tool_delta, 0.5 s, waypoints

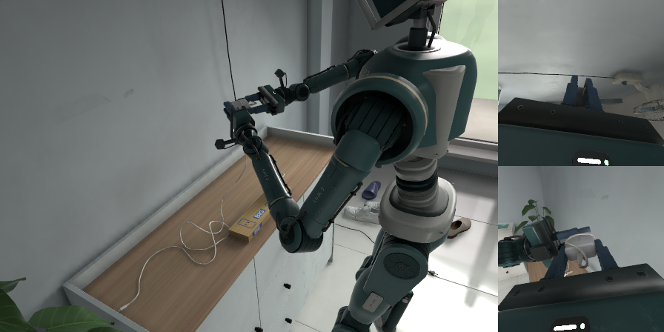R -45 417 1112, -89 1 -45, -43 -29 85, 50. L -103 412 1096, -41 -31 86, 13 -95 -28, 14. Base. Camera 809, -4 50 86, 100 8 0

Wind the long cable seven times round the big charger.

R500500500500500500514 L500500500500500500486
